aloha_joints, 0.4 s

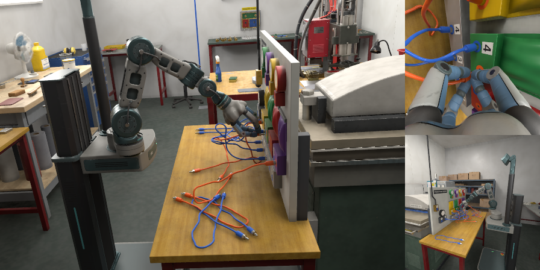R joints 66 -84 11 121 13 4 57, 620 -65 990, 70 0 -71, 50 -71 49, 6, tips 0 -19 155, 9 0 157, 0 6 157, -18 0 155. Torso joints 581. Base. Camera 522 -1462 1522, -8 93 -36, 100 6 -7
[1.155, -1.475, 0.197, 2.119, 0.219, 0.068, 1.004, 0.04, 0.000, -0.019, 0.155, 0.009, 0.000, 0.157, 0.000, 0.006, 0.157, -0.018, 0.000, 0.155, 0.581, 0.000, 0.000, 0.000]

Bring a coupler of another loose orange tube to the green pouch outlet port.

[1.131, -1.439, 0.222, 2.071, 0.216, 0.109, 0.993, 0.00, 0.000, 0.014, 0.129, -0.041, 0.000, 0.099, 0.000, -0.044, 0.097, 0.029, -0.001, 0.109, 0.581, 0.000, 0.000, 0.000]
